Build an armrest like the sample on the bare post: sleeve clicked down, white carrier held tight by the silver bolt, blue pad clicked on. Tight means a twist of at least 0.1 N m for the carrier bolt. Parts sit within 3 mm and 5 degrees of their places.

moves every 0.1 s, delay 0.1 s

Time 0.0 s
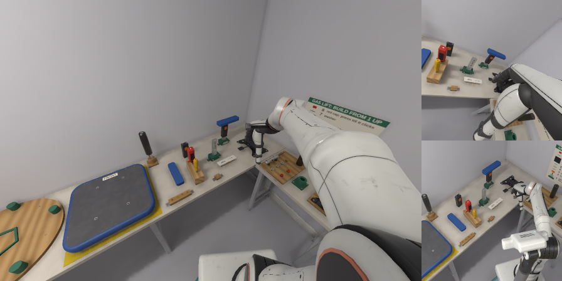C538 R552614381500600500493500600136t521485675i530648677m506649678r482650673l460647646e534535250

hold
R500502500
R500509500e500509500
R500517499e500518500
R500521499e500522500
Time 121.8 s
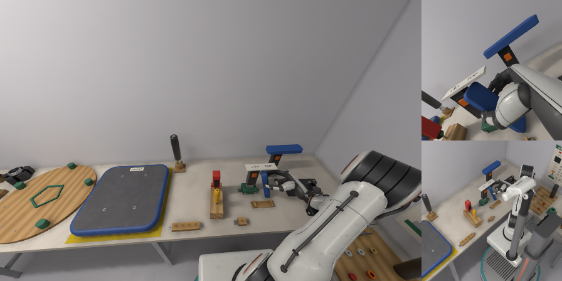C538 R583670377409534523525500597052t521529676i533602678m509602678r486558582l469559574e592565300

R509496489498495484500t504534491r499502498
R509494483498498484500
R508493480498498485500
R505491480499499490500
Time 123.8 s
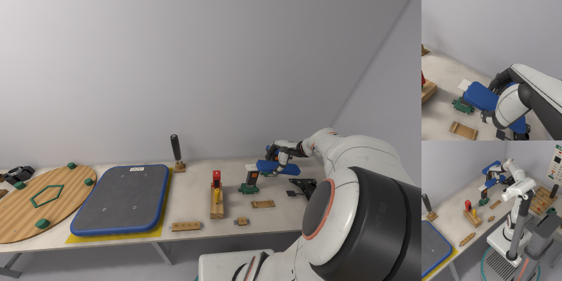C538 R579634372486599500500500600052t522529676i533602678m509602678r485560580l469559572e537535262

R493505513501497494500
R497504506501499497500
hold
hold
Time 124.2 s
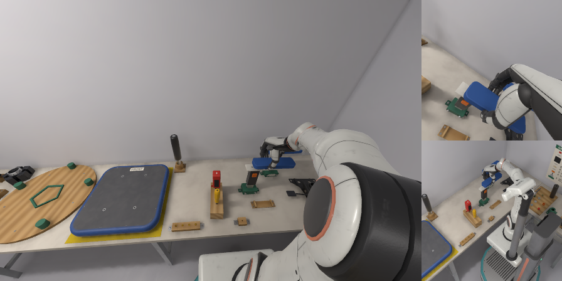C538 R575636380499600500493500600052t522529676i533602678m509602678r485560580l469559572e538534263

hold
hold
hold
hold
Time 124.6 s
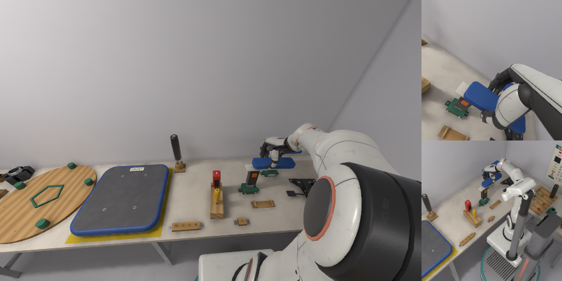C538 R575636380499600501494499600052t522529676i533602678m509602678r485560580l469559572e538534263

R501500499
hold
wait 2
R494500501500500499500
R487501502
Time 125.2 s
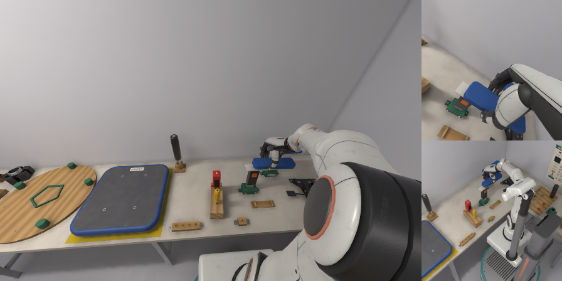C538 R575636380499600501494499600052t522529676i533602678m509602678r485560580l469559572e538534263

R480501503499499498500
R477502504
R478505503499499499500
R482507502
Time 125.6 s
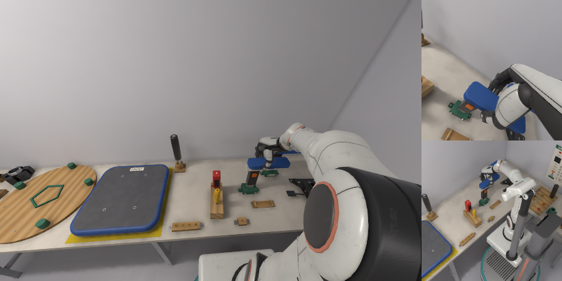C538 R568637382501600499493501600052t522529676i533602678m509602678r485560580l469559572e537534262

R488508502500499499500
R494508501
R498507500t502534491r500501499
R499505499
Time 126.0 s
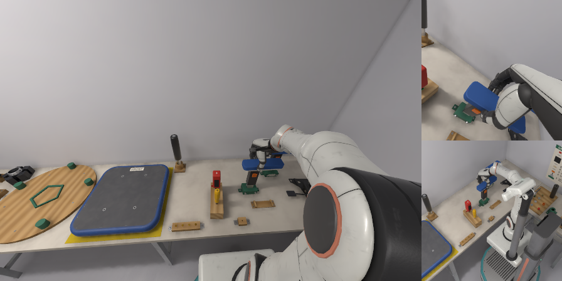C538 R563641383503600498492502600052t522529676i533602678m509602678r485560580l469559572e537534263

R500504499
R500504500
R500503500
R500502499
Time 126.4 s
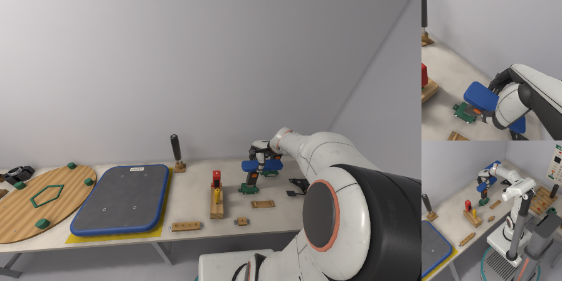C538 R562644383502600499492501600052t522529676i533602678m509602678r486561579l469559572e538534264

hold
hold
R500501499t503539489i498479495m499480493
R500503499t503542488i498478495m499479493
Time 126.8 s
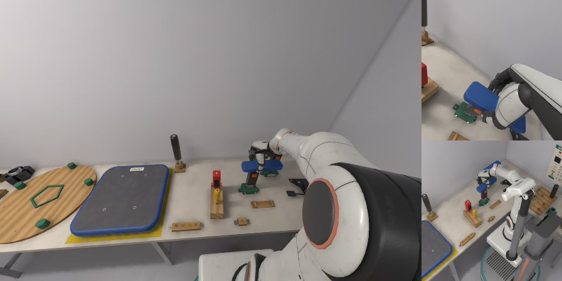C538 R562644383502600499492502600052t522529676i533602678m509602678r486561579l469559572e538534264

R500505499t503543487i498477494m499478492
R500508499
R500510499
R500512499
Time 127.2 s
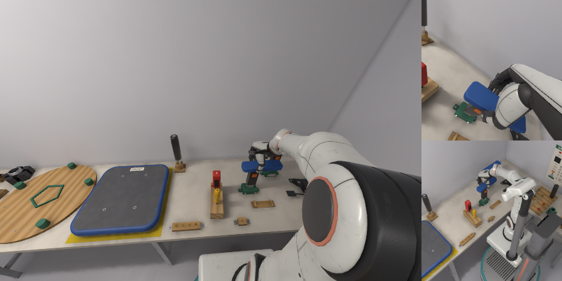C538 R562645383502600499492501600051t522529676i534602678m508602677r486561579l469559572e538535265

R500514499
R500516499
R500516498
R500516498
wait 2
R500511498
R500507498
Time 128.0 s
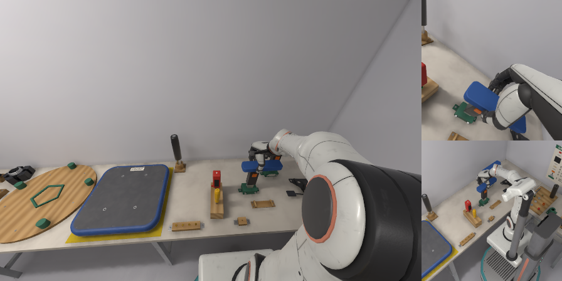C538 R563645384503600499492501600051t522529676i534601677m508601677r486561579l469559572e538535266

R500503498
R500499498
R500498498
R500497499
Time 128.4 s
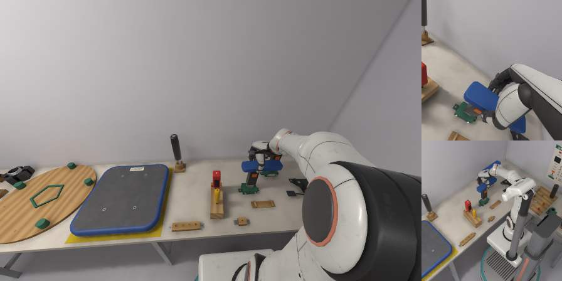C538 R562645383502600498492502600051t522529676i534602678m508602677r486561579l469559572e538535264

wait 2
Rt502523495i499489498m500489497
R500498499t500500499i500499500m500499500
Rt500499500i500501500m500501500
R500497499t500499500i500501500m500501500
Rt500499500i500502499m500502499
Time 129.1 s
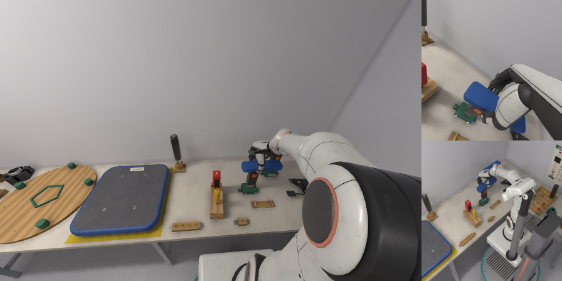C538 R562645383502600499492502600055t522527676i534603678m508603678r486561579l469559572e538535264

R500497499t500498500i500502500m500502500
R500495499t500492500i500509500m500508500r500500504l501498504
R500492499t500488500i500514500m500513500r500498505l500498504
R500486499t500486500i500516500m500515500r500497510l501497508
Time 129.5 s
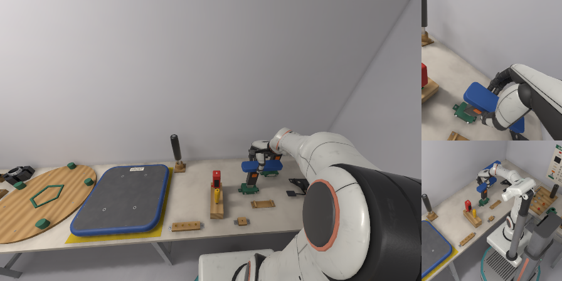C538 R562643383502600499492501600062t521524676i534607678m509607678r486561580l469559573e537535263

R500480499i500509500l500499505
R498472498r500500505l501500505
R497466497t500499500r500500503l501500502
R497463496r500500503l501500502
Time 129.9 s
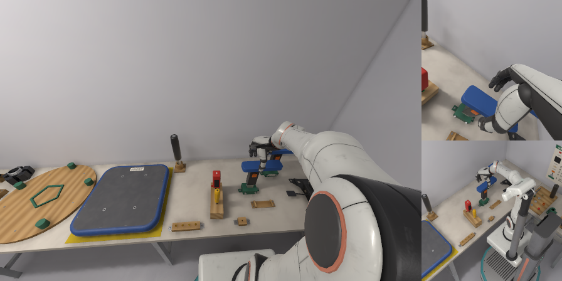C538 R562637382502600499492501600089t521511676i534622678m509621678r486558589l469556580e536535259

R497462496l500500502
R497466496r500499502l500500502
R497473496499500501500
R499480498l501499501
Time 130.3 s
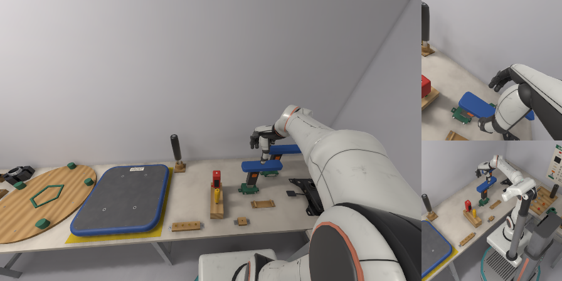C538 R560619381503600499492501600090t521511676i534622678m509622678r486557593l469556583e534535253

R500487499r500500501
R500493499
hold
hold
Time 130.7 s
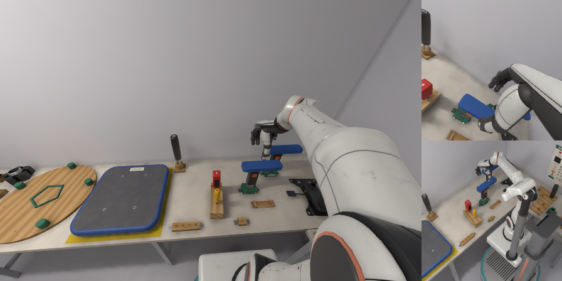C538 R560613380502600499492502600090t521511676i534622678m509622678r486557594l470555584e534535252

hold
R500500500
hold
hold
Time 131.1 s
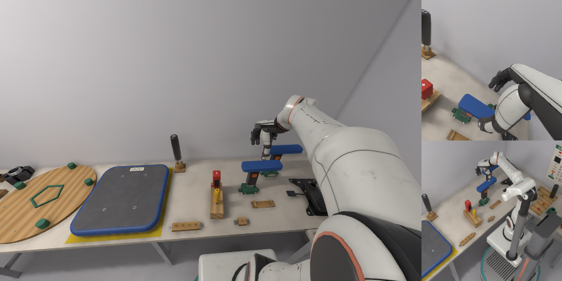C538 R560613380502600498492502600090t521511676i534622678m509622678r486557594l470555584e534535252

hold
hold
hold
hold
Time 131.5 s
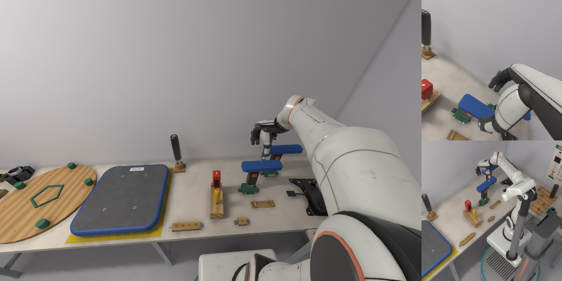C538 R560613380502600498492502600090t521511676i534622678m509622678r486557594l470555584e534535252

done
